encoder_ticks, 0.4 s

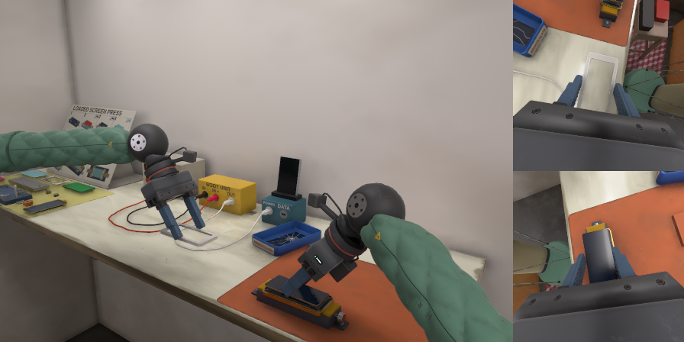R joints 75 29 -64 109 -74 81 -33, 651 88 913, -27 56 -78, 93 37 -6, 48. L joints -28 95 40 133 -65 65 -25, 550 342 950, 20 -52 -83, -93 -37 0, 58. Torso joints 467. Camera 234 -439 1297, 51 82 -25, 85 -53 0
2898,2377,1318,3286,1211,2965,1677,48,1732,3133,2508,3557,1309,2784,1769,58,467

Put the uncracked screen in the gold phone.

2900,2377,1313,3283,1207,2972,1677,40,1732,3132,2509,3557,1309,2784,1769,48,467
